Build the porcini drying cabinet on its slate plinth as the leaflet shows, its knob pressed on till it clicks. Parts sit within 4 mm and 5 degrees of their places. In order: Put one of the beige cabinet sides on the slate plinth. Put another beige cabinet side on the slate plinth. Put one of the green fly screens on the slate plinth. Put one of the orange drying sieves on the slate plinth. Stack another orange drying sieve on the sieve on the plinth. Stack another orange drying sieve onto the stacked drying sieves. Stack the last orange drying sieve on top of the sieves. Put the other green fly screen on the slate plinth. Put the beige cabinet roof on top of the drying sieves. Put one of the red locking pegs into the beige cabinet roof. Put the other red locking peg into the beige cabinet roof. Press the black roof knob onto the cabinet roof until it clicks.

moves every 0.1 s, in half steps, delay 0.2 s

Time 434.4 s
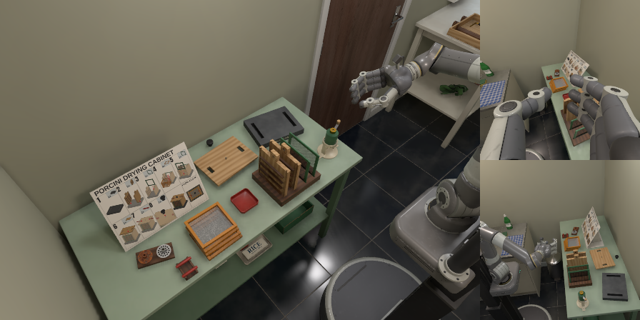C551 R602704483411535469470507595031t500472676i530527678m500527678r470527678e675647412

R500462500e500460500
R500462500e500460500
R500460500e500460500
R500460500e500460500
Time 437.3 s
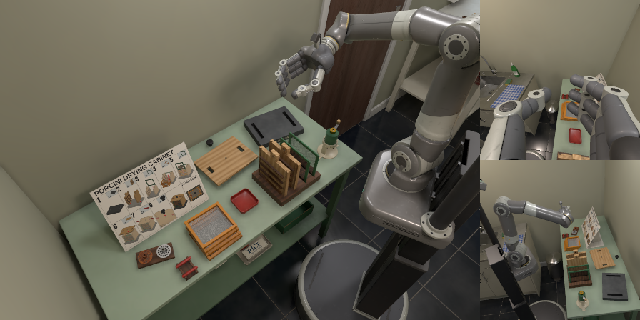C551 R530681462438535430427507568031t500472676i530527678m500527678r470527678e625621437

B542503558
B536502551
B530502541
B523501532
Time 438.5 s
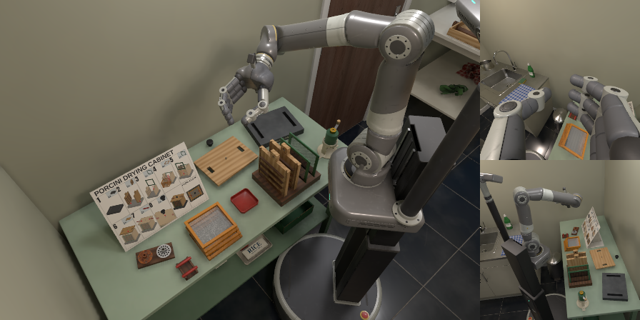C551 R497681436460535415411507545031t500472676i530527678m500527678r470527678e598621439

hold
hold
hold
E491502
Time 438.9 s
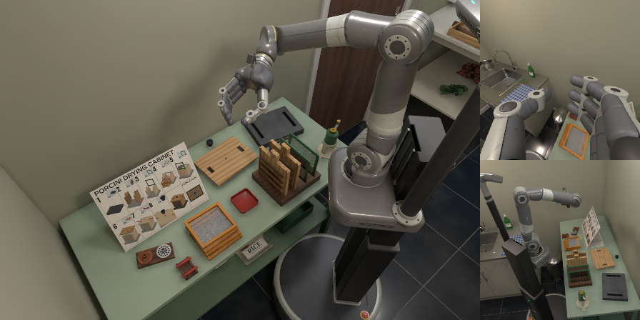C551 R497681436460535415411507545031t500472676i530527678m500527678r470527678e598621439

E469507
E438514
E405521
E378527
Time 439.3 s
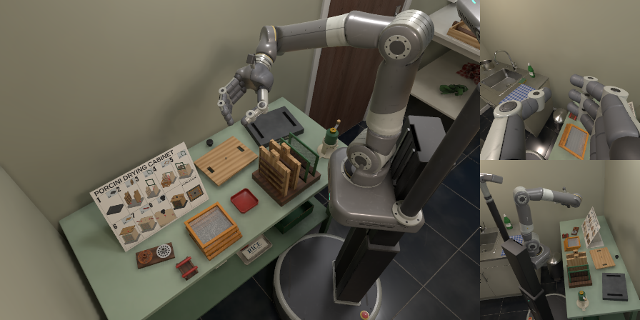C551 R497681436460535415411507545031t500472676i530527678m500527678r470527678e598621439

E361531
E356532
E363530
E383526
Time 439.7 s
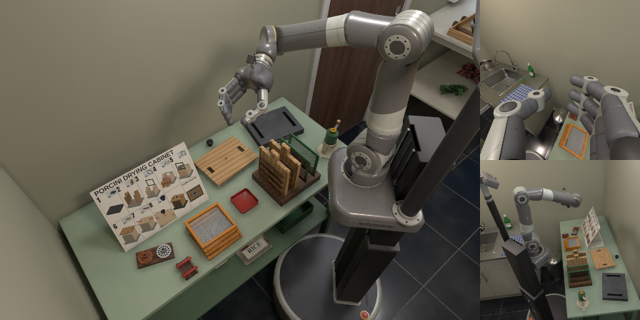C551 R497681436460535415411507545031t500472676i530527678m500527678r470527678e598621439

E412520
E448512
hold
hold
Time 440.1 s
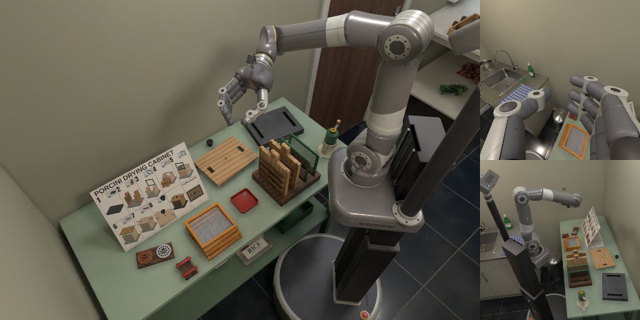C551 R497681436460535415411507545031t500472676i530527678m500527678r470527678e598621439

hold
hold
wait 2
R503508506506504494500
R508516511511508488500
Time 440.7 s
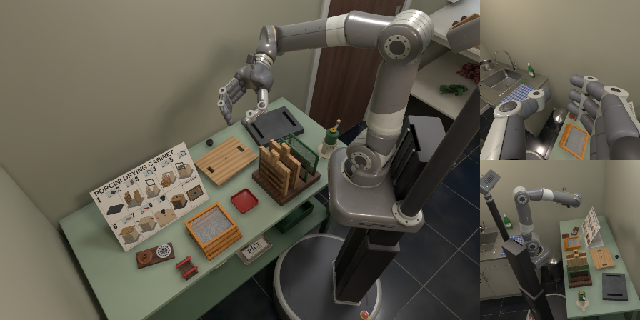C551 R497681436460535415411507545031t500472676i530527678m500527678r470527678e598621439

R512522516514512483500
R516526520519516478500
R515528522521516477500
R515530522522516476500
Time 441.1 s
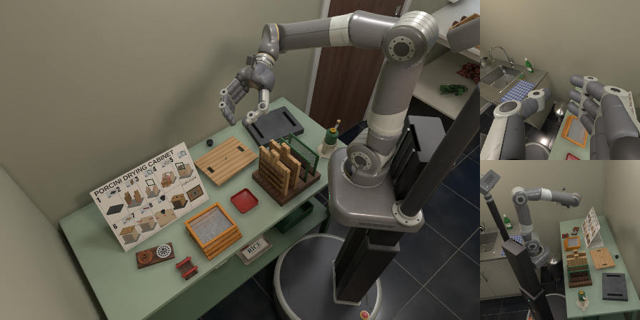C551 R498684438459543420414511550031t500472676i530527678m500527678r470527678e600621436

R515532524522516476500
R515530524522516476500
R515530522522518476500
R514530521522518476500
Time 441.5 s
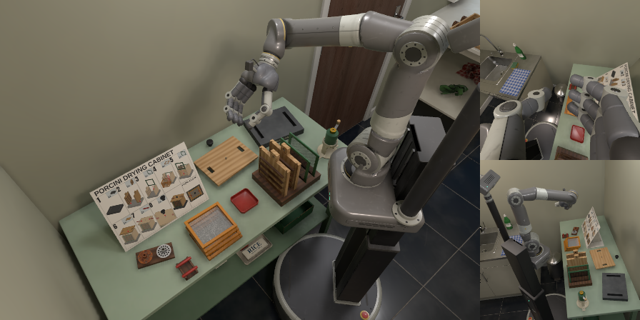C551 R502693445460565436426517564031t500472676i530527678m500527678r470527678e606621430

R514532521522516476500
R513532523522516476500
R513532523522516476500
R514532521522516476500
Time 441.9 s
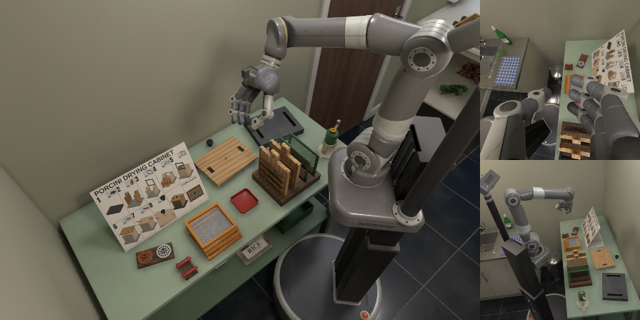C551 R506700450466581453438519577032t500472676i530527678m500527678r470527678e608621427

R515532522522518476500
R515534524521518477500
R516538525520520479500
R517540527518524480500
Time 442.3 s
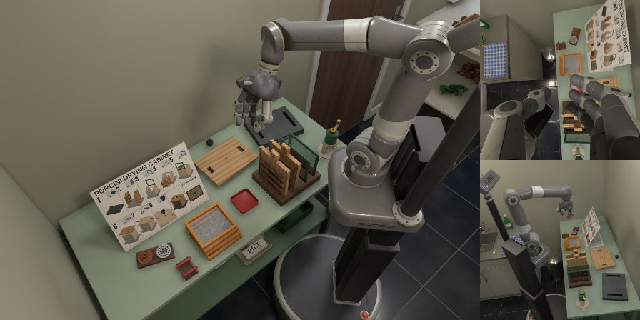C551 R509707455476592469451516586032t500472676i530527678m500527678r470527678e608621426

R518542530518526483500
R520546531517528484500
R521550532517530486500
R522552535516530488500
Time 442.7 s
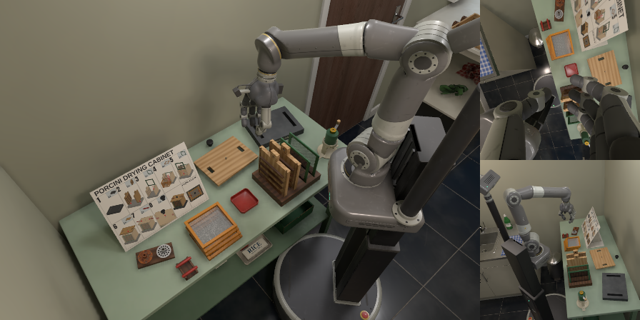C551 R513717462487598488471508596032t500472676i530527678m500527678r470527678e606621426

R525554538512532491500
R526554541508534493500
R526556544505534496500
R526560544503536499500
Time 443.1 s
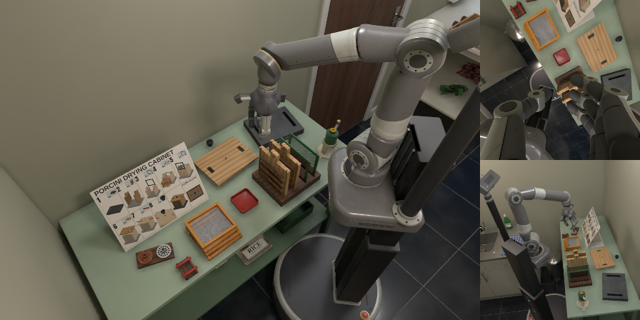C551 R518729471494600500496500600032t500472676i530527678m500527678r470527678e602621429

R526560544501536498500
R527558542501536498500
R526560544501536498500
R526558544501536498500
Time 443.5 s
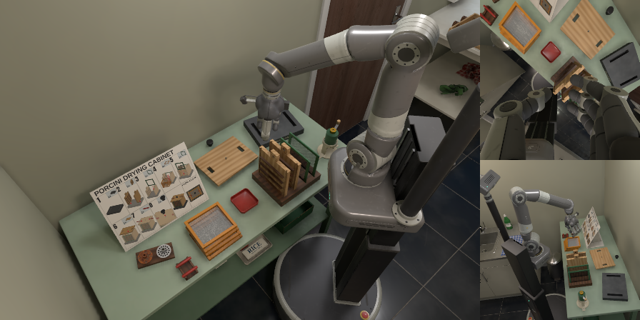C551 R524741479496600502520499598032t500472676i530527678m500527678r470527678e599621434

R529558543501536498500
R526558544502534496500
R526558544502534496500
R526558544502536496500
